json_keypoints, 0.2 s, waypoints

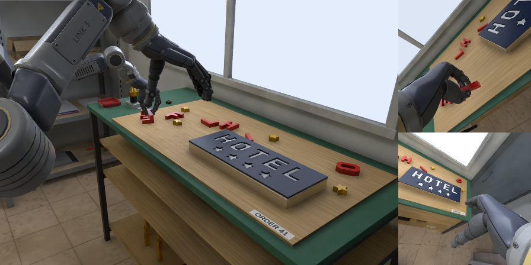R 522 -239 333, 7 7 -99, 100 -4 7, 96, tips 15 -12 123, 21 106 124, 4 106 125, -13 107 122, -28 104 102. L 611 296 119, 1 1 -100, -100 -7 -1, 9, tips 14 -32 124, 24 -55 126, 6 -57 125, -10 -41 57, -21 -41 51. Base. Camera 296 -862 533, 38 84 -39, 92 -40 1
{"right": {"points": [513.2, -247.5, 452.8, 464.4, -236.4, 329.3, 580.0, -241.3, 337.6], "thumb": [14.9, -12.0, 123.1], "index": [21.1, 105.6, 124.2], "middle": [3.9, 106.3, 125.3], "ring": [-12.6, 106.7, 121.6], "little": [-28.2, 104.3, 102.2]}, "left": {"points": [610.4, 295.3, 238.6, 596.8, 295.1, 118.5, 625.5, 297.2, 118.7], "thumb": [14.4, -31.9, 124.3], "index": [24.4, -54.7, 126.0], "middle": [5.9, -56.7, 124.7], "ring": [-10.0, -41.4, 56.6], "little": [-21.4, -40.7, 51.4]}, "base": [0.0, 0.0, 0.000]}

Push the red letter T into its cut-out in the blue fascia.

{"right": {"points": [513.4, -247.3, 452.6, 464.6, -236.2, 329.1, 580.2, -241.1, 337.4]}, "left": {"points": [602.4, 261.7, 240.8, 593.6, 264.7, 120.8, 612.9, 259.8, 120.9], "thumb": [18.4, -50.9, 118.3], "index": [21.6, -43.7, 121.7], "middle": [5.4, -48.8, 121.0], "ring": [-10.0, -43.5, 55.6], "little": [-21.1, -40.8, 51.2]}}
